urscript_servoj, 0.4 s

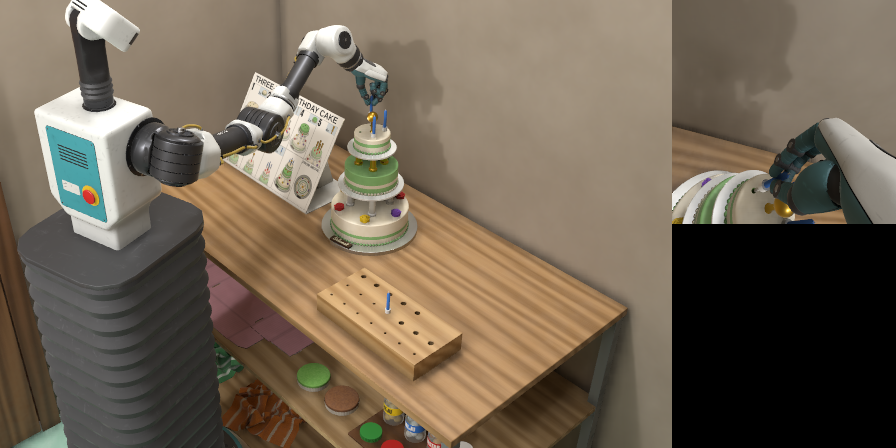R joints 69 -5 48 -25 -85 36, 707 -241 391, 4 0 -100, 81 -59 3, 0, tips 15 40 124, 24 54 125, 6 54 125, -10 41 61, -21 40 55. Torso joints 446. Base. Camera -1126 -1283 1443, 70 44 -57, 53 -85 0
servoj([1.2067, -0.0897, 0.8454, -0.4371, -1.4915, 0.6202])
rq_move(255)
set_thumb([0.015, 0.040, 0.124])
set_index([0.024, 0.054, 0.125])
set_middle([0.006, 0.054, 0.125])
set_ring([-0.010, 0.041, 0.061])
set_little([-0.021, 0.040, 0.055])
set_torso([0.446])
set_base([0.000, 0.000, 0.0000])

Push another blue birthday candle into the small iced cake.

servoj([1.1799, -0.0886, 0.8626, -0.4326, -1.4769, 0.6272])
set_thumb([0.015, 0.044, 0.123])
set_index([0.023, 0.052, 0.125])
set_middle([0.006, 0.051, 0.124])
set_base([0.000, 0.000, -0.0003])
